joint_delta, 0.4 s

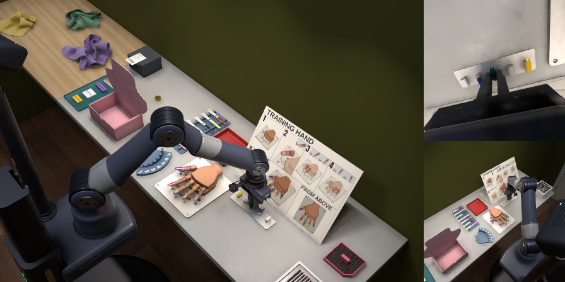R joints 34 53 67 0 59 -33, 513 -311 31, 0 -1 -100, 1 100 -1, 14. Torso joints 503. Base. Camera -287 -1006 1444, 46 52 -72, 75 -66 -1

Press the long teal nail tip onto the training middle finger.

R497459525502514501497 B500500500
